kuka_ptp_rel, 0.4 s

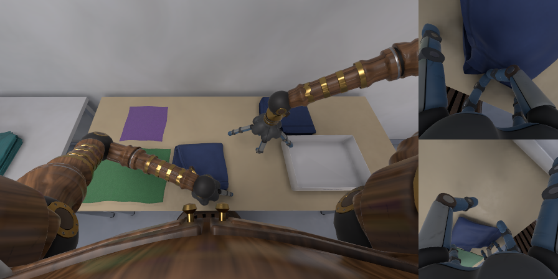R joints 50 102 -132 129 71 -50 -84, 474 -261 966, -1 0 -100, -97 25 1, 70, tips 0 -45 179, 146 0 158, 0 45 179, -146 0 157. L joints 33 51 -136 128 25 -89 -76, 270 3 819, 14 -3 -99, 97 -18 14, 0, tips 0 8 174, 129 0 171, 0 -5 172, -123 0 174. Torso joints 480. Base. Camera 100 -4 1705, 47 -1 -88, -3 -100 0

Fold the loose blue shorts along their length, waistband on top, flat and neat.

R: GRIP(70.3)
L: PTP_REL {A1 -0.11, A2 0.52, A3 1.02, A4 1.40, A5 0.93, A6 -1.19, A7 0.03}
L: SET_ring({ring_x 3.0, ring_y 0.0, ring_z 1.6})
